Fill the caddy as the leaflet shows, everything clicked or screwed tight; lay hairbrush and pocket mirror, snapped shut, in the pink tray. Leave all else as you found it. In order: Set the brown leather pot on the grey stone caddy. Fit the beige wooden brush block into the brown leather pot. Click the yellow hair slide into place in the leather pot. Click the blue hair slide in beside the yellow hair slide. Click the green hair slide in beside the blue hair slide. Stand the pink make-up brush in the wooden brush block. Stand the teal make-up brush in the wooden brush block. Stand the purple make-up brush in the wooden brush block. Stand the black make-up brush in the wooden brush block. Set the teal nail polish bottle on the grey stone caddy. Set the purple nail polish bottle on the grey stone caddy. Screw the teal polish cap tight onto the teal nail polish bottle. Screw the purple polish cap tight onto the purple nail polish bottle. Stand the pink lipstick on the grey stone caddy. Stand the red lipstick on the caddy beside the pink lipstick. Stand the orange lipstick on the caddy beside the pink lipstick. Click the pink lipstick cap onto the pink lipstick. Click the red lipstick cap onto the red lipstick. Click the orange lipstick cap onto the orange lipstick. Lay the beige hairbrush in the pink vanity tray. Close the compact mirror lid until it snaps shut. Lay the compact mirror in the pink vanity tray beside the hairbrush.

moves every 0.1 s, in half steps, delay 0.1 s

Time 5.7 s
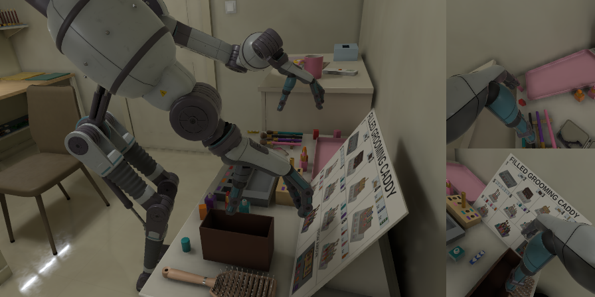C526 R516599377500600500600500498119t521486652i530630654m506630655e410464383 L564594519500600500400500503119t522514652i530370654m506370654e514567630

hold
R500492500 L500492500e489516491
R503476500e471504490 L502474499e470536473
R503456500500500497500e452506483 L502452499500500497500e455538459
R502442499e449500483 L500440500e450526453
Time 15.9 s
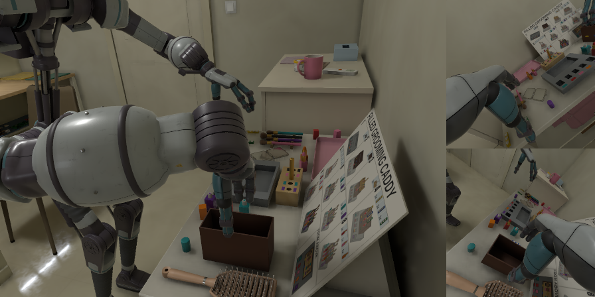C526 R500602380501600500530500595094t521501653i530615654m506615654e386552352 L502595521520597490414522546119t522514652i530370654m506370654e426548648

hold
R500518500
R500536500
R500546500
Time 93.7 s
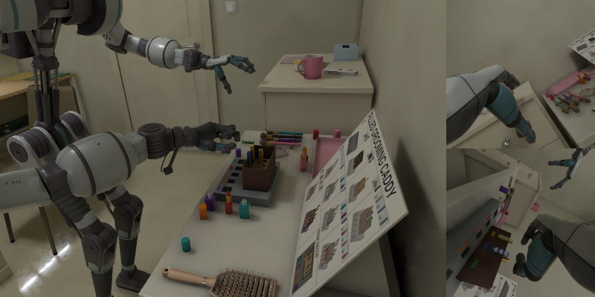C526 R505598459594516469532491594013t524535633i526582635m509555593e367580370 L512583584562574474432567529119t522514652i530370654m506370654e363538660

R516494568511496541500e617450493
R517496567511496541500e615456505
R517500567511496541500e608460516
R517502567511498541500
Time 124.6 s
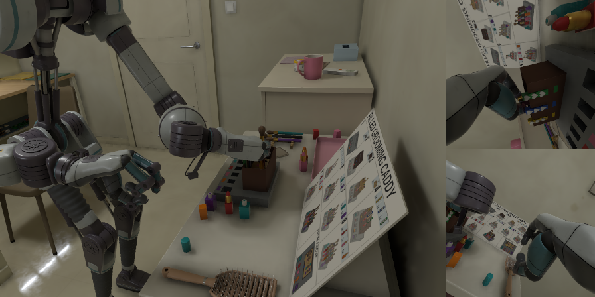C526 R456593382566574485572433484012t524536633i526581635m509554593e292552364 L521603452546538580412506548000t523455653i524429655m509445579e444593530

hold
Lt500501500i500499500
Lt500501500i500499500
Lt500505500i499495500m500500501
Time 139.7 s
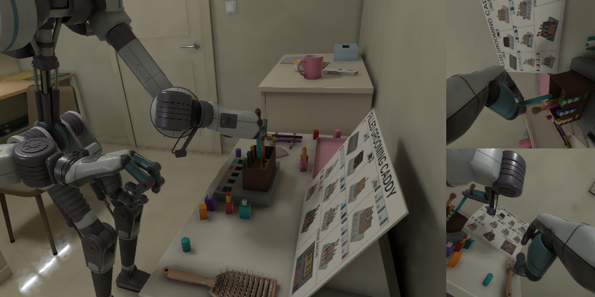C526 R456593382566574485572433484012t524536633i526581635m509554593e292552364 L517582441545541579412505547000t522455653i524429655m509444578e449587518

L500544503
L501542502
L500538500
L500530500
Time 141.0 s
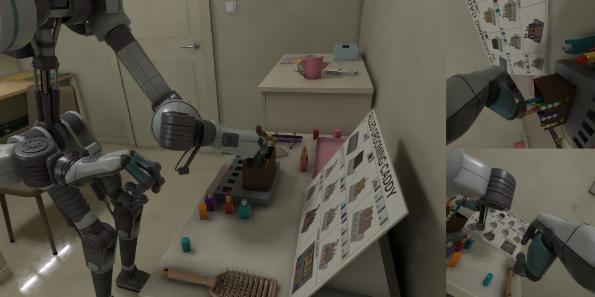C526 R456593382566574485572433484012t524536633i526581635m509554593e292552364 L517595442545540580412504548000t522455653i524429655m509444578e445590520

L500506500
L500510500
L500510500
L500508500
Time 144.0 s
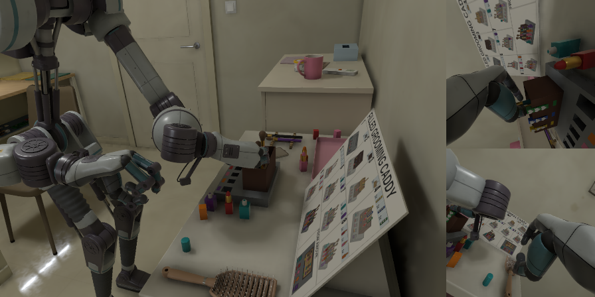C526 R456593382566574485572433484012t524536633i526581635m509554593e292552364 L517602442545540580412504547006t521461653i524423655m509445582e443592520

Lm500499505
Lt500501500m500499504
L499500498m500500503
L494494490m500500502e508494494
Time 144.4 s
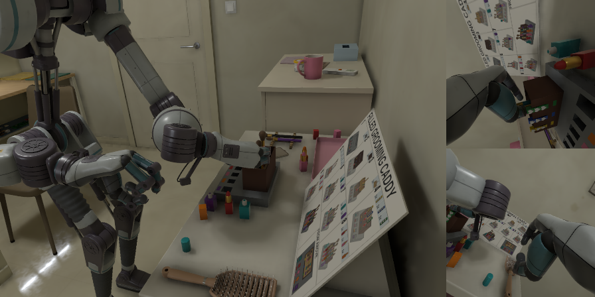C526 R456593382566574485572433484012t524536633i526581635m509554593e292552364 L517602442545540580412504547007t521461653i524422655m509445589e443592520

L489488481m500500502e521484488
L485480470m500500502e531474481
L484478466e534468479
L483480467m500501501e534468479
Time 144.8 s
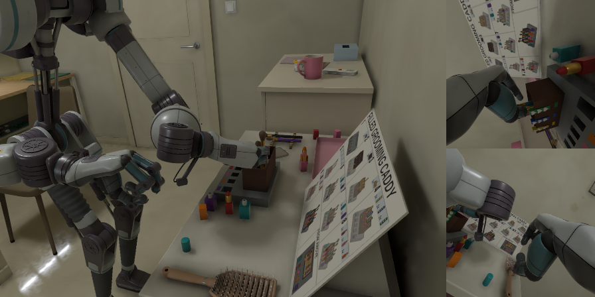C526 R456593382566574485572433484012t524536633i526581635m509554593e292552364 L515600438545540580412504547008t521462653i524422655m509445592e447589518

L485484473e533470483
L491490484e528476490
L498492494e520482496
L500498500e510492499
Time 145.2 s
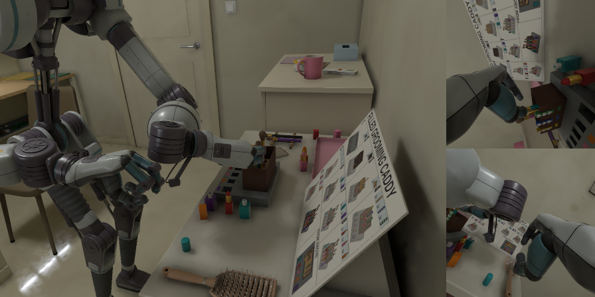C526 R456593382566574485572433484012t524536633i526581635m509554593e292552364 L512597433545540580412504548007t521462653i524422655m509446593e453583514

hold
hold
hold
R490496482 L500474503t500499500i500501500e519484504
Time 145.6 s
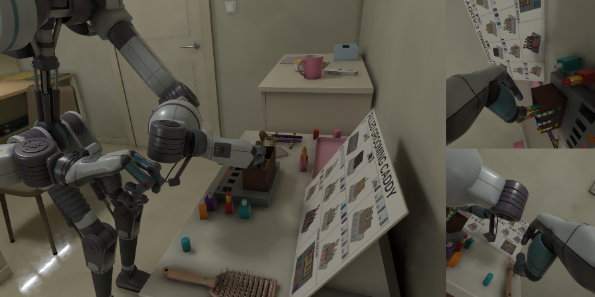C526 R456593382566574485572433484012t524536633i526581635m509554593e292552364 L512597433545540580412504547007t521462653i524422655m509446593e454582514

R479490466 L503450510496498498500
R470486452 L513440528486490493500t501495499i501505499m500500497e504500515
R467486449 L517450548480484488500t500501500i500499500m500499500e474530519
R469486451500502500500 L520456561476480484500t500498500i500502500m500500499e458542522
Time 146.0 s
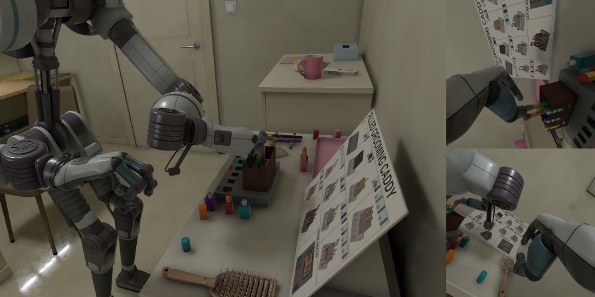C526 R453591376566574485572433484012t524536633i526581635m509554593e288548365 L513589435544543579411507545004t521460653i524424655m509446592e457580516

R473486455 L523460564473478481500t500501501i500499501m500500501e452544520
R477490464 L526464567473476481500t500499500i500501500e456536516
R483494470 L526464567473476481500i500499500e460532515
R490496482 L526460567473478481500e466526513
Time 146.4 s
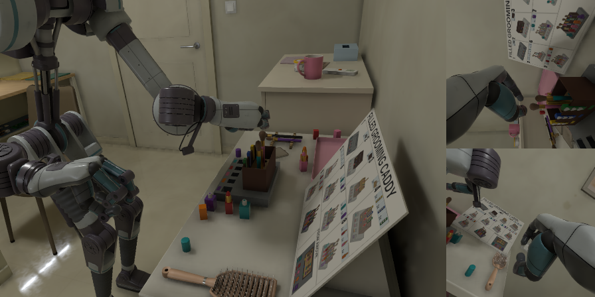C526 R447588367565574485572433483012t524536633i526581635m509554593e281542366 L517581448537554576407524528004t522460653i524425655m509446592e448588520

R495498491 L523464567475478482500t500501500e479518518
L524466569475478482500
L526472567473478481500
L526482567473478481500
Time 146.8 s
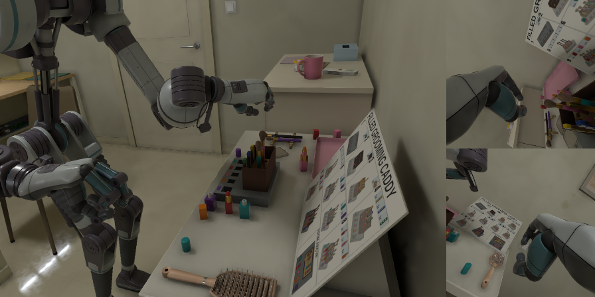C526 R445587364566574485572433483012t524536633i526581635m509554593e279541367 L522573461533565569408539507004t522460653i524424655m509446593e444592524

L523490567475478482500
L523500567473476484500e495512531
L523508567473476484500
L523518567473478484500
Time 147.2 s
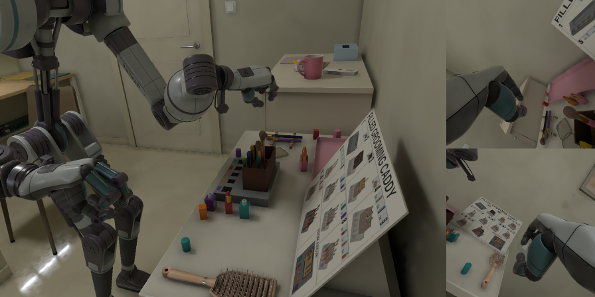C526 R445588364565574485572433483012t524536633i526581635m509554593e279541367 L527572475531574560414549483005t521460653i524424655m509446593e442595530

L523528567475478482500
L523538567473478481500
L522546566473478481500e470518536
L520556567473478484500
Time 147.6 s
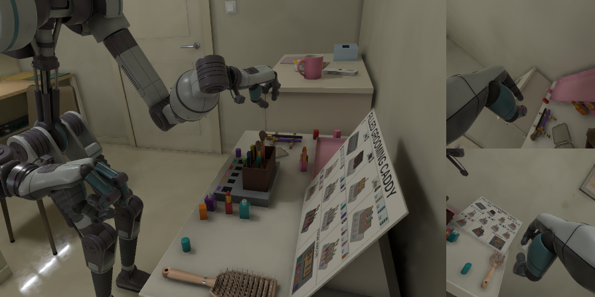C526 R445588365565574485572433483012t524536633i526581635m509554593e279541367 L533579490532582548427553457005t521460653i524424655m509446593e435600538

L523562567473478484500
L521570568473478484500
L520570567472478482500e464518535
L519572565472480482500e475514545
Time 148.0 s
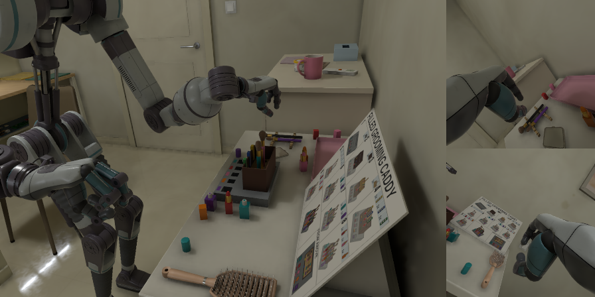C526 R445588365565574485572433483012t524536633i526581635m509554593e279541367 L537590502534586537440551438005t522460653i524424655m509446593e429603542

L520570564475480482500e473512539
L519566560477480485500e470512523
L517556551478482487500e470510515
L512552545480486488500
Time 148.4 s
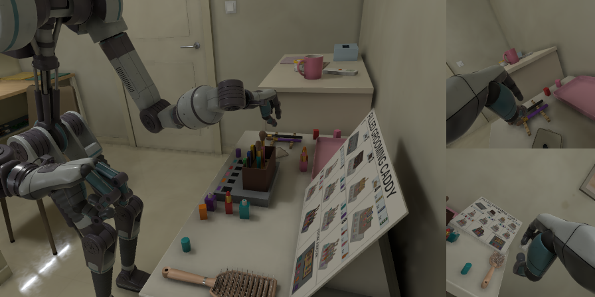C526 R445587365565574485572433483012t524536633i526581635m509554593e279541367 L541604514540588526456544422005t522460653i524424655m509446593e423605549

L512542539482488489500
L510536533488490492500
L508528525492492494500
L504518515493494495500
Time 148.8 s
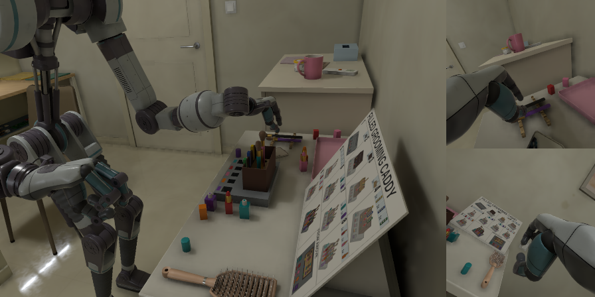C526 R445588365565574485572433483012t524536633i526581635m509554593e279541367 L544614522544588519466536413005t522460653i524424655m509446593e419607551

L501508507
hold
hold
hold
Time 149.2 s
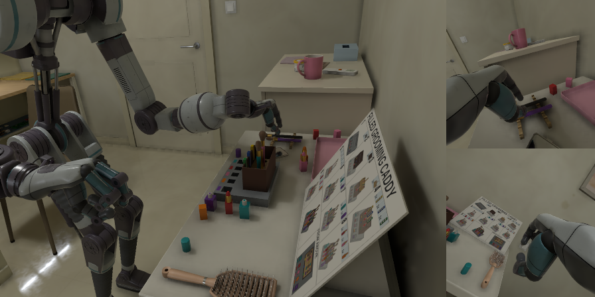C526 R445588364565574485572433483012t524536633i526581635m509554593e279541367 L545616524546587517469534411005t522460653i524424655m509446593e417607551

L500518500
L500536500
L498544501e492502506
L498540501e495502510
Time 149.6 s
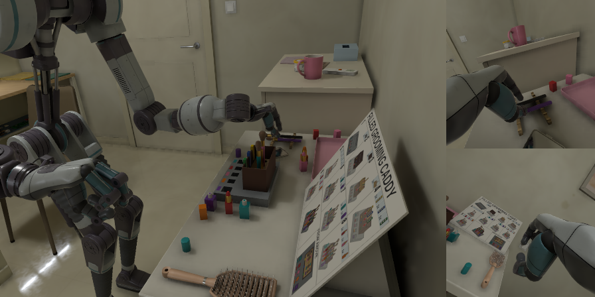C526 R445588365565574485572433483012t524536633i526581635m509554593e279541367 L545621524545587518469534411005t522460653i524424655m509446593e416608551

L500532500e500500513
L500526500e506498516
L501512502e506496513
hold
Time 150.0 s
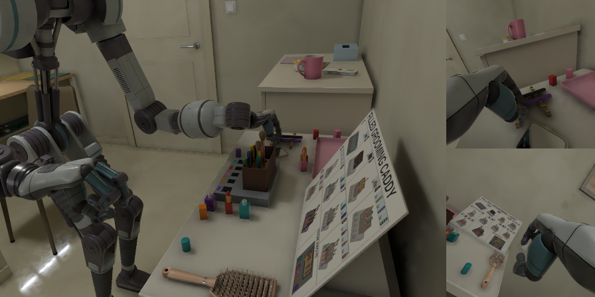C526 R445587365565574485572433483012t524536633i526581635m509554593e279541367 L545627525546587518470534411005t522460653i524424655m509446593e416608554

hold
hold
Lt499498500i500503500
Lt499496500i500504500
Li500505500
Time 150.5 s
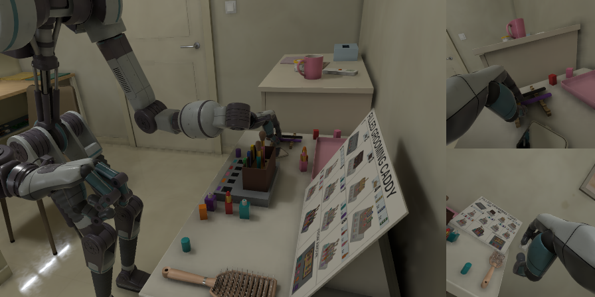C526 R445588364565574485572433483012t524536633i526581635m509554593e279541367 L545627525546587518469534411003t522459653i524425655m509446593e416607555

Lt500497500i501505500
Lt500499500i500502500
Lt501496499i501504498m500500499
Lt501492498i501508497m500501496
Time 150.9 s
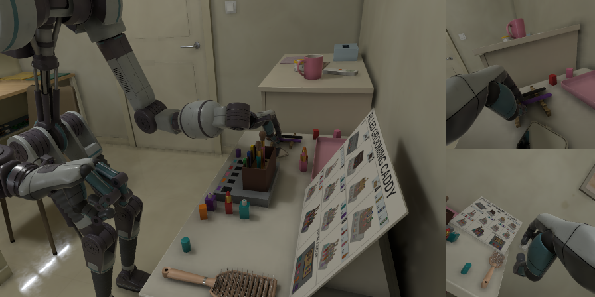C526 R445588365565574485572433483012t524536633i526581635m509554593e279541367 L544627525546587518469534411000t521457653i524428655m509446592e416607555

Lt501491497
Lt501491497i501508497m500500496
Lm500500496
Lm500500496
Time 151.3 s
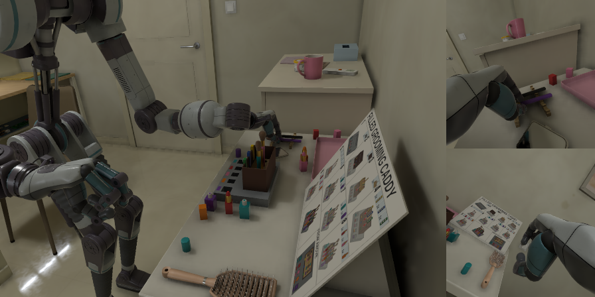C526 R445588365565574485572433483012t524536633i526581635m509554593e279541367 L545627525545587518469534411000t521456653i524429654m509446588e416607555

Lm500500496
hold
L500492500m500500496
L500480500
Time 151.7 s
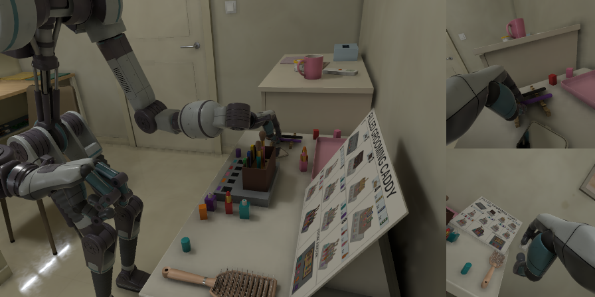C526 R445588365565574485572433483012t524536633i526581635m509554593e279541367 L545627525545587518469534411000t521456653i524429654m509446583e416607555

L500472500
L500474500i501508498m500499498
L500482500
L500490500
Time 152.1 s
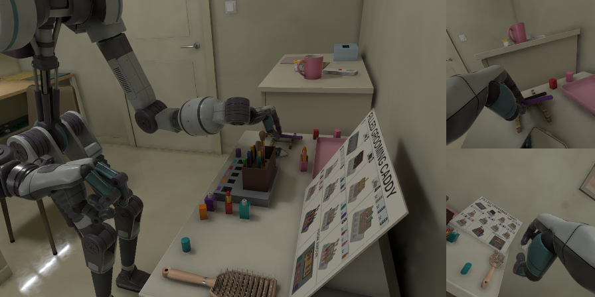C526 R445588365565574485572433483012t524536633i526581635m509554593e279541367 L545622525546587517469534411000t521456652i524429655m509445580e417607554

hold
hold
hold
L500480497
L500458497503500500500
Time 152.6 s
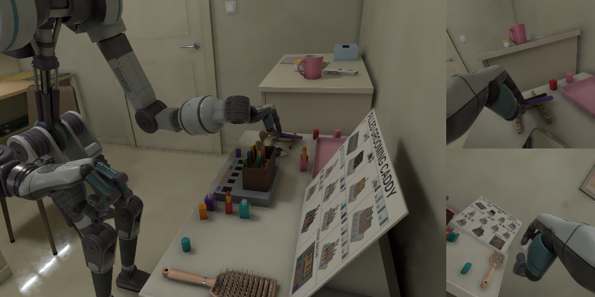C526 R445588365565574485572433483012t524536633i526581635m509554593e279541367 L545621525545587518469534411000t521456652i524429655m509445579e418607554

L498432491504502502500e523494499
L493420482508506506500e530492498
L492406465515510508500e540486492
L490400454520514512500e548482486
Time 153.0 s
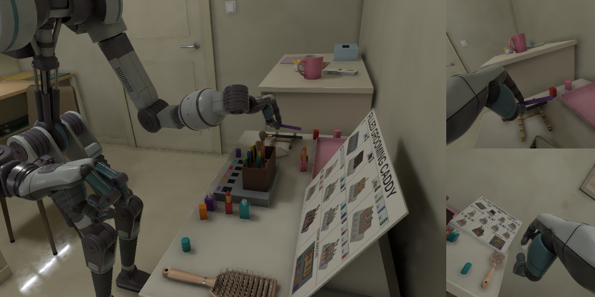C526 R445588365565574485572433483012t524536633i526581635m509554593e279541367 L544609523544587519467536413000t521456652i524429655m509445579e421606554

L487398448522516513500e553480482
L486400449523516515500e556478479
L484398448523516515500e559474476
L484398448523516515500
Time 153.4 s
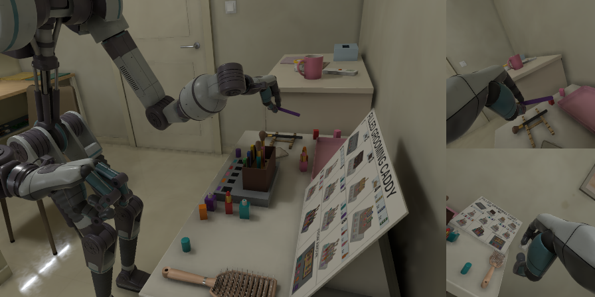C526 R445588364565574485572433483012t524536633i526581635m509554593e279541367 L541589513540587528455545423000t521456652i524429655m509445579e432602550

L486398446523518515500
L486398446523518515500e548470451
L486398446523516512500e534474432
L486400446523516512500e519478414
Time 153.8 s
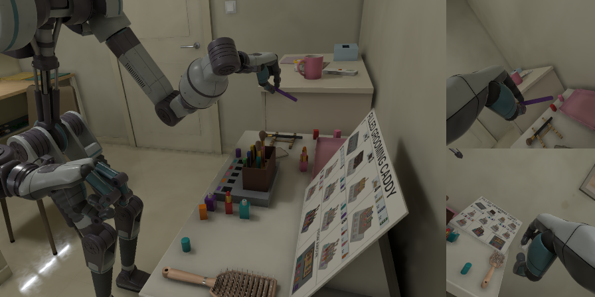C526 R445588365565574485572433483012t524536633i526581635m509554593e279541367 L538567503535586538441552438000t521456652i524429655m509445579e443596543

L485400445524518513500e511478404
L482402445526518515500e512472409
L481412440526518515500t503492498m500499499e539458444
L481424437527520516500e554452468
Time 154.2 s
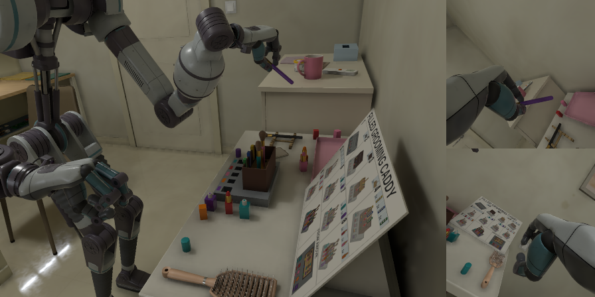C526 R445588364565574485572433483012t524536633i526581635m509554593e279541367 L534547492532582548429554455000t521456652i524429655m509445579e447591524

L483442436529520515500e546458474
L481462435528522518500e528468468
L480482433528522518500e515478471
L477496433527522516500e506486476
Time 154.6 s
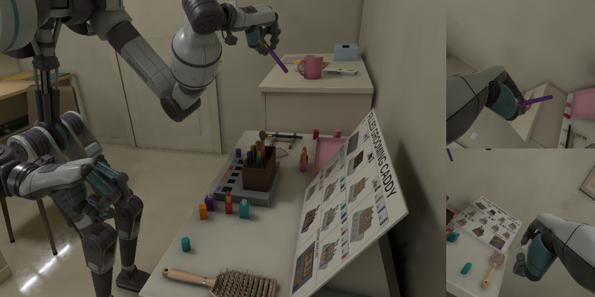C526 R446588365565574485572433483012t524536633i526581635m509554593e279541367 L530534479531574559418552477000t521456653i524429655m509444578e455582518

L478516434527520516500e499494483
L478530437527520516500e498498488
L480546436527522516500e496502495
L480558436528522518500e494504500
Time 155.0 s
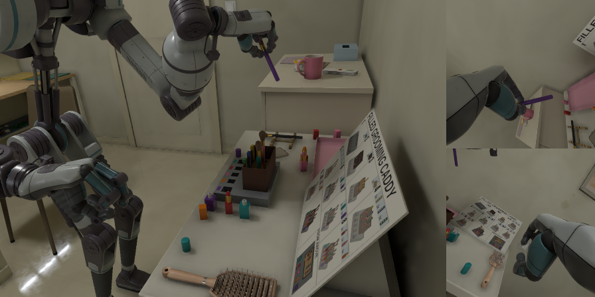C526 R445588364565574485572433483012t524536633i526581635m509554593e279541367 L525535466532565569411545500000t521456653i524429655m509444578e456580514

L480564436528522518500e496502501
L477568436527522516500e498502501
L477570436525522518500e502500499
L478570437525520518500e505496496
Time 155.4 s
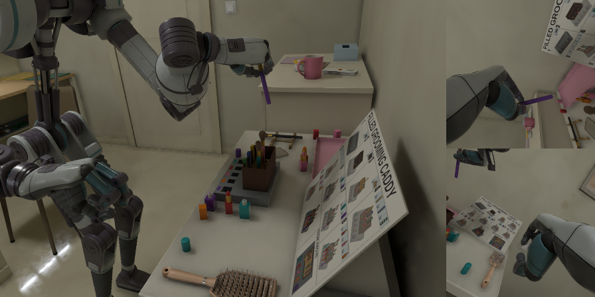C526 R445588364565574485572433483012t524536633i526581635m509554593e279541367 L521547453537553576408531522000t522456653i524429655m509444578e456580514

L480568439525520518500e508490494
L479572442524520516500e508490494
L481574450520518514500e512490498
L485578460516514513500e513490502
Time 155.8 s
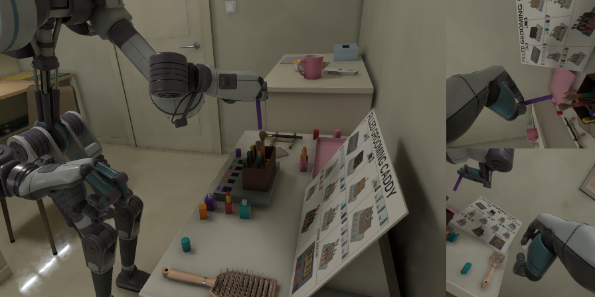C526 R445588365565574485572433483012t524536633i526581635m509554593e279541367 L517561440542542580409514540000t522456653i524429655m509444578e457579512

L492574475509508508500e514490507
L497568487502504506500e512494511
L499556496e502502512
L500544500498502501500
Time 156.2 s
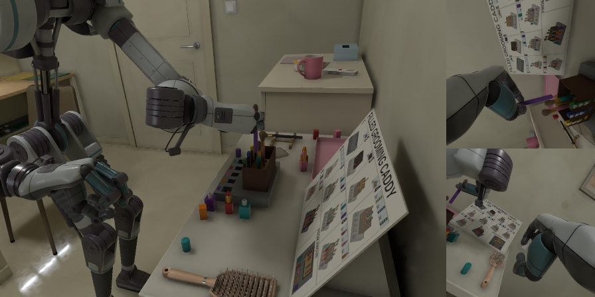C526 R445588364565574485572433483012t524536633i526581635m509554593e279541367 L515576434545536581412505547000t522456653i524429655m509444578e460577513

L500526500
L500514500
L499502498498500501500
hold
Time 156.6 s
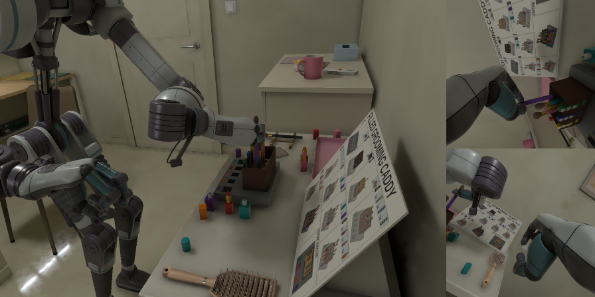C526 R445588365565574485572433483012t524536633i526581635m509554593e279541367 L515582434546537581412505548000t522456653i524429655m509444578e459578514

hold
hold
L500514503496500501500
L500530503494500502500
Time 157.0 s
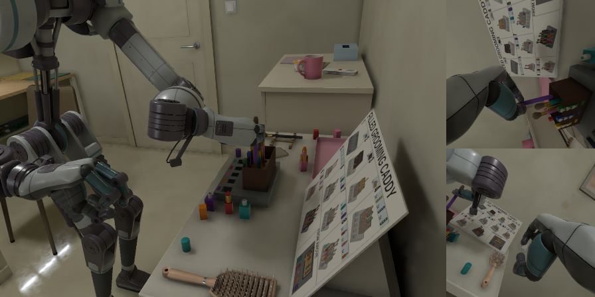C526 R445588365565574485572433483012t524536633i526581635m509554593e279541367 L515583434546538581412505547000t522456653i524429655m509444578e458578514

L500540503
L500540500
L500536500
L499528498
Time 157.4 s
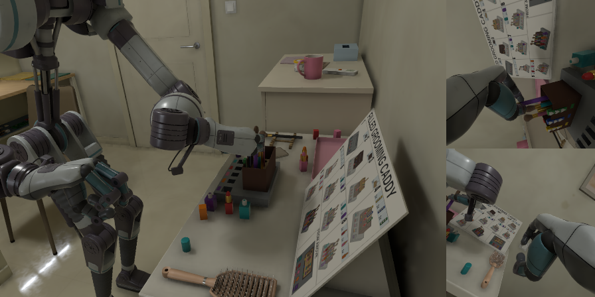C526 R445588365565574485572433483012t524536633i526581635m509554593e279541367 L515591434545540580412505547000t522456653i524429655m509444578e456581515

L500514500
L498506501498502501500
hold
L500500500
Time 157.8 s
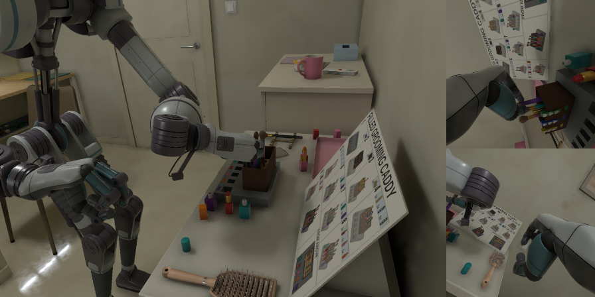C526 R445588365565574485572433483012t524536633i526581635m509554593e279541367 L514594434546541579412505548000t522456653i524429655m509444578e454582516

hold
L500504500
L500506500
hold
L500502500499498498500
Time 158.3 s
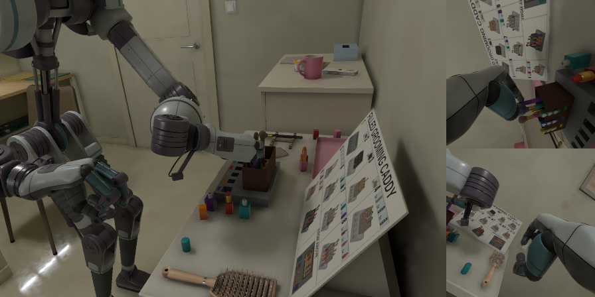C526 R445588364565574485572433483012t524536633i526581635m509554593e279541367 L514594434546541579412505548000t522456653i524429655m509444578e454582516

L500504500
L500508500
L500510500
L500510500
